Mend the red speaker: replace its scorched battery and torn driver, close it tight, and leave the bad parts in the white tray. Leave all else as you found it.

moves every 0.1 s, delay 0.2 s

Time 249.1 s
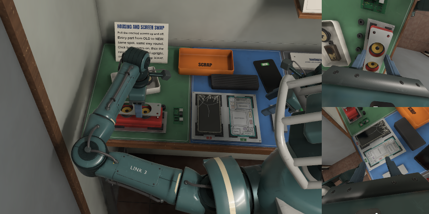C550 R580721429445581521536500593057e684669420 L482735437500600500494500400052e457695368

L500505500
L500505500
L500505500
L500505500
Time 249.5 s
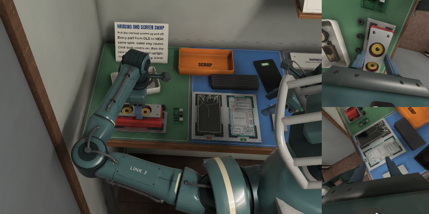C550 R580721429445581521536500593057e684669420 L482738437500600500495500400052e457696367

L500505500
L500506500
L501505501
L500505502
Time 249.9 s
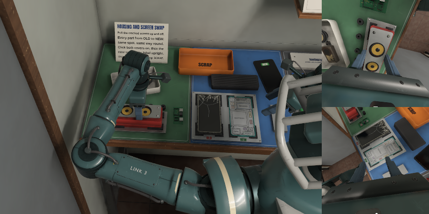C550 R580721429445581521536500593057e684669420 L482739437500600500494500400052e457696367

L499505502501499500500
L498505500
L498505498501500500500
L499505498
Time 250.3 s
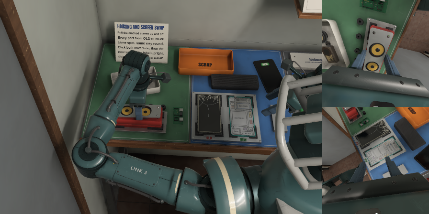C550 R580721429445581521536500593057e684669420 L482739437500600500495500400052e457696367

L501505498500501500500
L501505499
L500503501
L499501502
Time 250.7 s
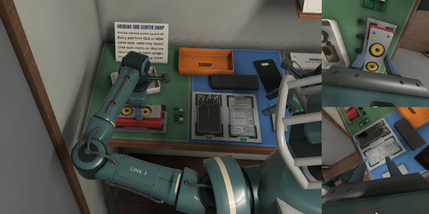C550 R580721429445581521536500593057e684669420 L482740436500600501494501400052e456697367

hold
hold
L500501500500499500510
hold
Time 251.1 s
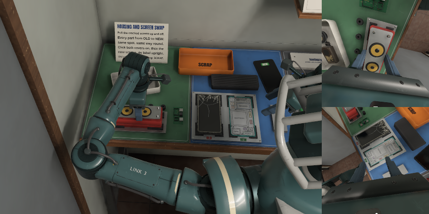C550 R580721429445581521536500593057e684669420 L482740437500600501494501400052e456697367

hold
hold
hold
hold
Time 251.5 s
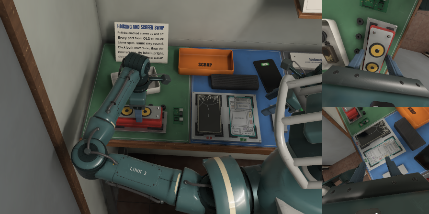C550 R580721429445581521536500593057e684669420 L482740437500600500495500400062e456697367

L500499500
L500497500
L500495500
L500493501500500500465
L502490504500499500500e502493505
L504489508500495500500
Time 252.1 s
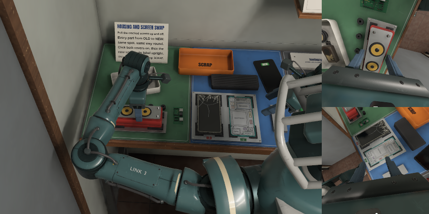C550 R580721429445581521536500593057e684669420 L482738437500600501495501400057e456696367

L505492509500480499500
L505496510500464499500
L506499511500456500500
L507499513500453500500
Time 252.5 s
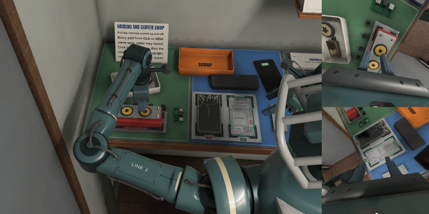C550 R580721429446581521536500593057e684669420 L484734441500600501524500403027e458694371

L507499515500452500500e507494515
L507500515500452499500
L507501514500452499500
L506503512500454500500
